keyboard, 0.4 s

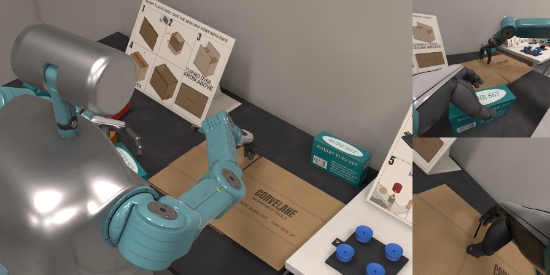R 93 1155 1298, 1 100 1, 68 -1 73, 63, tips 15 8 124, 21 86 125, 4 86 125. L -223 1098 1251, 38 70 -61, -85 0 -53, 68, tips 15 -6 125, 21 -88 125, 4 -89 125. Base. Camera 1984, 0 64 77, 100 0 0

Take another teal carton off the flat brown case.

L> d1 f19 x1
